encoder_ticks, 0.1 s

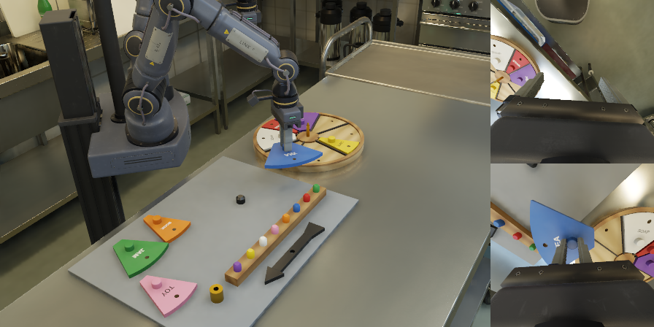R joints 14 21 -8 101 -21 53 -15, 424 -382 960, -1 -1 -100, -10 100 -1, 20. L joints -28 19 -5 99 -18 71 30, 413 113 1078, 0 0 -100, 0 100 0, 110. Torso joints 537. Base. Camera 147 -1597 1666, 11 85 -52, 98 -17 -6
2208,2290,1959,3192,1814,2649,1876,20,1727,2265,1987,3180,1846,2850,2393,110,537,0,0,2048

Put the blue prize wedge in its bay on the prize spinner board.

2140,2352,1961,3132,1820,2667,2009,0,1727,2265,1987,3180,1846,2850,2393,110,537,0,0,2048
